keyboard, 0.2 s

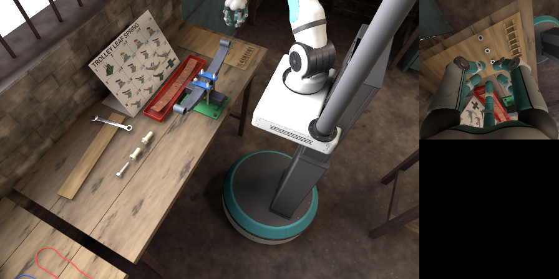R 122 899 1269, 0 100 -1, -27 -1 -96, 34, tips 0 -25 146, 24 -8 146, 15 20 146, -15 21 146, -24 -8 146. Base. Camera 1923, 0 85 53, 100 0 0

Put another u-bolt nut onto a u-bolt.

> d1 f48 w2
